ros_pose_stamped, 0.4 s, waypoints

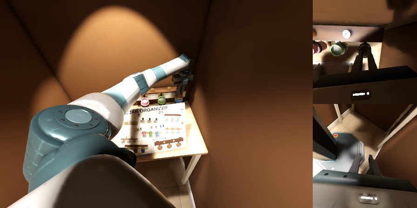R 188 -176 701, 18 56 -81, 98 -17 10, 30. L 712 494 1003, 2 4 -100, 91 -41 0, 16. Base. Head 48 46. Camera 107 60 1651, 46 52 -72, 75 -66 0
right_pose: {position: {x: 0.1877, y: -0.1757, z: 0.7014}, orientation: {x: -0.718, y: -0.623, z: -0.265, w: 0.163}}
right_gripper: {position: 0.0301}
left_pose: {position: {x: 0.7121, y: 0.4945, z: 1.0026}, orientation: {x: -0.841, y: -0.541, z: -0.022, w: 0.012}}
left_gripper: {position: 0.0162}
base: {forward: 0.0000, left: 0.0000, turn_left: 0.000}
head: {pan: 0.844, tilt: 0.802}

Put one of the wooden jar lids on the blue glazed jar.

right_pose: {position: {x: 0.1881, y: -0.1756, z: 0.7012}, orientation: {x: -0.718, y: -0.623, z: -0.264, w: 0.163}}
left_pose: {position: {x: 0.7127, y: 0.4954, z: 0.9964}, orientation: {x: -0.841, y: -0.541, z: -0.022, w: 0.012}}
left_gripper: {position: 0.0005}
base: {forward: 0.0000, left: 0.0001, turn_left: 0.000}
